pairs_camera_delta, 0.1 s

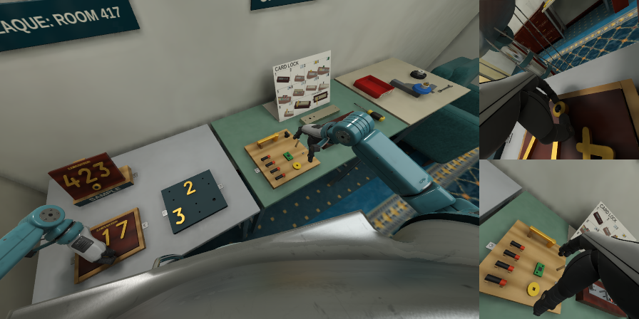R 247 -47 624, 0 57 82, -25 -80 55, 96, tips 15 -12 123, 21 106 124, 4 106 125. L -458 331 565, 0 57 82, -88 -39 27, 14, tips 19 -26 107, 18 -66 108, 6 -44 63. Base. Camera 676, 0 -57 -82

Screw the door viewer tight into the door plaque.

R: position x=+0 y=+0 z=+0 | L: position x=+0 y=+1 z=+1 rotation rx=-0.3 ry=-14.1 rz=-20.1 grip=+2 thumb thumb_x=-1 thumb_y=+2 thumb_z=+0 index index_x=+0 index_y=-2 index_z=+0 middle middle_x=+0 middle_y=+1 middle_z=+0 | base forward=+0 left=+0 turn_left=+0.0
